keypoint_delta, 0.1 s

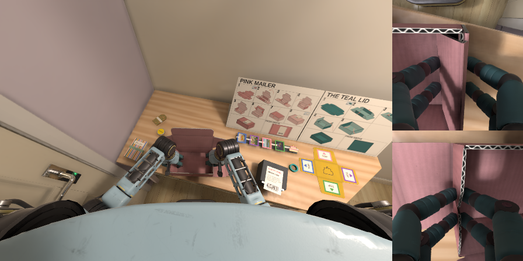R 86 726 233, -15 98 8, -99 -16 0, 0, tips 19 -6 128, 19 7 129, -19 7 131, -19 -6 130. L -123 746 232, 0 100 0, -100 0 3, 25, tips 19 14 131, 19 -27 130, -19 -29 131, -19 15 131. Base. Head 0 60. Camera 775, 0 87 50, 100 0 0

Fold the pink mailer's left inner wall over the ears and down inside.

R500503501501501494501501494t500511494i500486493m500464472r500535473 L496502500495501500504501500t500503500i500500501m500500500r500495500 B500500500
